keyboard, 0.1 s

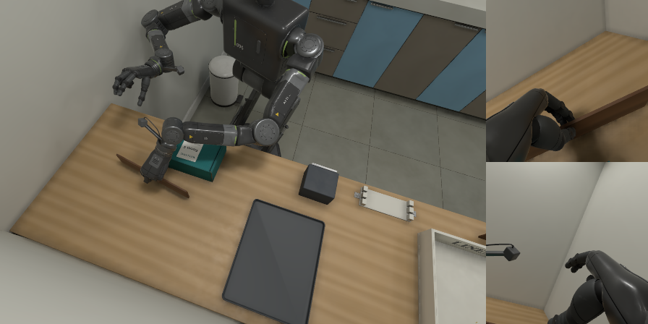R -353 692 629, -35 46 -82, -36 -87 -34, 88, tips 15 -5 124, 24 98 125, 7 98 125, -10 40 66, -21 39 60. L -283 858 415, -22 97 12, 44 -1 90, 0, tips 15 -39 124, 24 -54 125, 6 -55 125, -10 -42 56, -22 -41 51. Base. Camera 1772, 6 87 48, 100 -7 0

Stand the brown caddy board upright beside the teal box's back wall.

L> f2
